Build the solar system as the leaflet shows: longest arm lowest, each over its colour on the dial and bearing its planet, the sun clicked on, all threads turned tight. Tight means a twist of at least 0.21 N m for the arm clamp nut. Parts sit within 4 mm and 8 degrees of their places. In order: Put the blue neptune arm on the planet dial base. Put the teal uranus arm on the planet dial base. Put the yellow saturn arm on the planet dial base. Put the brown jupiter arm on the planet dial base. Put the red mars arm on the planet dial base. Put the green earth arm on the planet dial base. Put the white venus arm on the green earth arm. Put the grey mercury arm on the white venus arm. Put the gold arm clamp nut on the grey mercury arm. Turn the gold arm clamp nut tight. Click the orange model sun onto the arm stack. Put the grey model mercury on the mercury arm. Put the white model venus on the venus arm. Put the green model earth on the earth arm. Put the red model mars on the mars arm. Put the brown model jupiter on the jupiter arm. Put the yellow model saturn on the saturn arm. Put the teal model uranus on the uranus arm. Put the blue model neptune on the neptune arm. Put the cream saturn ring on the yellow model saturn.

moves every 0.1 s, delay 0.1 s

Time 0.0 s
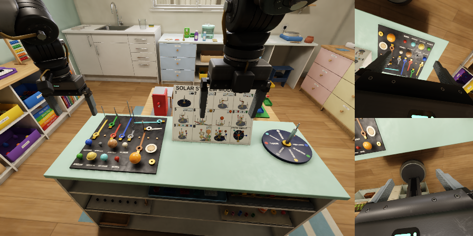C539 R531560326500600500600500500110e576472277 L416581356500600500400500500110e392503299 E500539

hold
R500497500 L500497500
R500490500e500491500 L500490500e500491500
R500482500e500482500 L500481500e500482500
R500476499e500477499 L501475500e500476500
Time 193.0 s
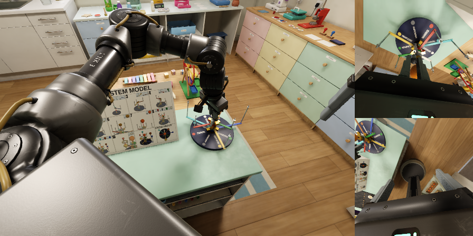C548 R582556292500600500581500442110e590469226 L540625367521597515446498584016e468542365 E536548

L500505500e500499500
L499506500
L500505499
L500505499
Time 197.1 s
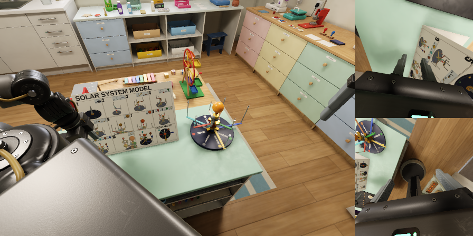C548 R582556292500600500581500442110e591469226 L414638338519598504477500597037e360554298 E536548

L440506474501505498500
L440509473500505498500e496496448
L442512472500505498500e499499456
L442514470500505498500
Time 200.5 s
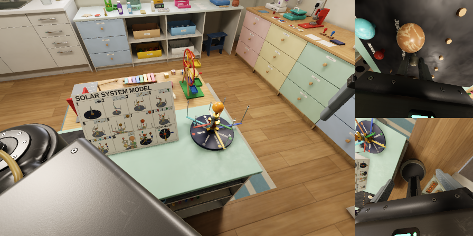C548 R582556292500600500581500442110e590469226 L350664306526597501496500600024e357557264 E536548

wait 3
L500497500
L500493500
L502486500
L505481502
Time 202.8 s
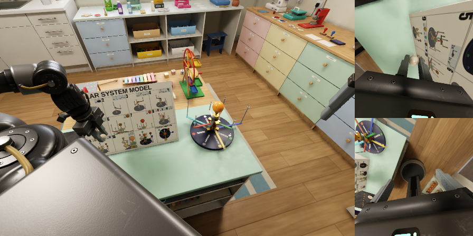C548 R582556292500600500581500442110e590469225 L427638346517598497517500599024e365551313 E536548

L562494519500504500500
L562490518500505500500
Re500499500 L561484518500505499500e548499550
L560478519500504499500
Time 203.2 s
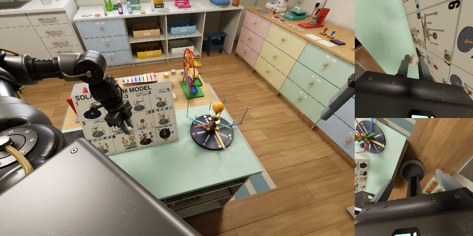C548 R582556292500600500581500442110e590469225 L453635354517598495524501597024e382554337 E536548

L558473519500504499500
Re501500500 L557473519500504498500e550480533
L558475521500504498500e552468528
L558478523500504498500e553469524
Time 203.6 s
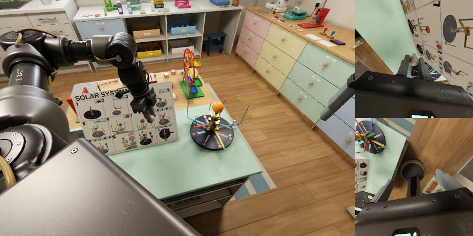C548 R582556292500600500581500442110e590469225 L477624363519598494529500596024e403550354 E536548

L558486524500505498500
L560492526499505497500
L560498528499505497500
L560499529500504498500
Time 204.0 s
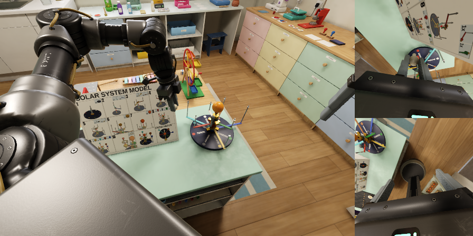C548 R582556292500600500581500442110e590469226 L501619373521597491536501593024e426541363 E536548

L560500530500504498500
L559501530500505498500e565498503
L556502530500505498500e567498498
L552502529501504499500e570498492
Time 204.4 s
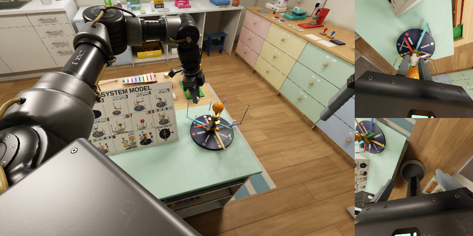C548 R582556292500600500581500442110e590469226 L526619385523597488542501591024e452541367 E536548

L541505524501503499500
L530506518501502499500
L516507511
L506506505
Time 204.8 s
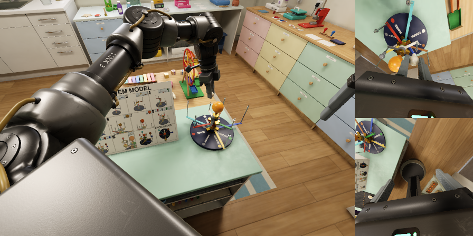C548 R582556292500600500581500442110e590469225 L541621394523596488546500589024e477541363 E536548

L501504502
hold
hold
hold
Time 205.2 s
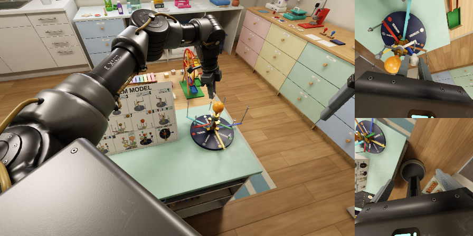C548 R582556292500600500581500442110e590469225 L543622395524596488546500589024e481542362 E536548

hold
L499502499
L499503499
L500505499
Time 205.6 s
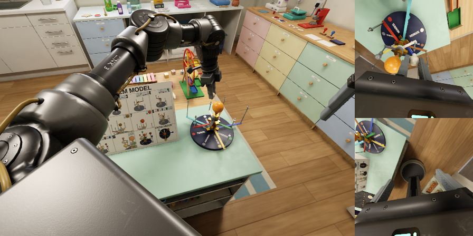C548 R582556292500600500581500442110e590469226 L542623395523596488546500589024e481543362 E536548

L501505499
L501506499
L500505499
L500505500
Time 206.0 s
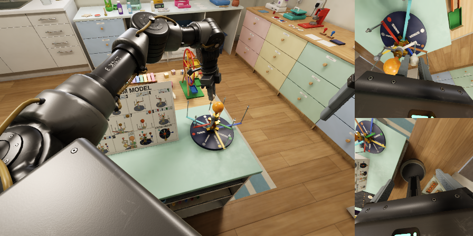C548 R582556292500600500581500442110e590469226 L543625395523597488546500589024e481544362 E536548

L500505500
L500506500
L500505500
L500505500
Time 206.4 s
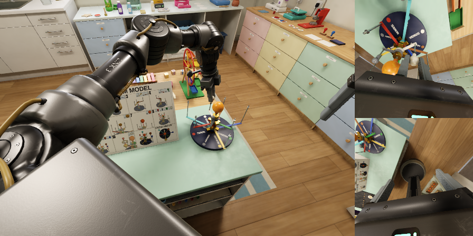C548 R582556292500600500581500442110e590469225 L543627395523596488546500589024e481545362 E536548

L500505499
L500504500
L500502500
hold
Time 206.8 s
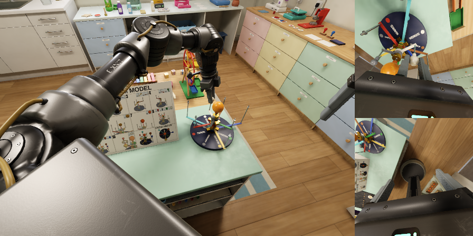C548 R582556292500600500581500442110e590469226 L543629395523596488546500589024e481547362 E536548

hold
L500501500500500500513
hold
hold
hold
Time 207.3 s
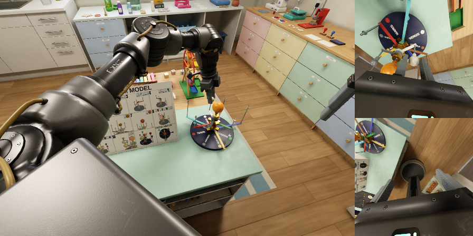C548 R582556292500600500581500442110e590469226 L543629395523596488546500589037e481547363 E536548

L500497499
L500493499
L498485499
L494477497
